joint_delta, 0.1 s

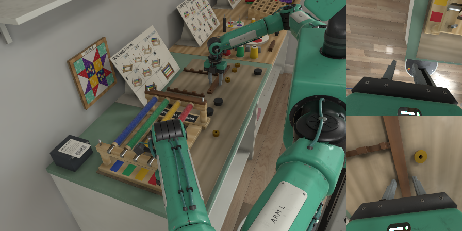R joints 68 75 -86 98 -98 74 -61, 517 -508 846, 0 -1 -100, -100 9 0, 46. L joints 84 75 -81 134 92 -93 52, 402 324 1011, 0 0 -100, -12 -99 0, 46. Torso joints 646. Base. Camera 159 780 1677, 35 -71 -61, -92 -37 -10

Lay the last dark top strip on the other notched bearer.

R495497499495499495498460 L493541505485498502445500 B500500500
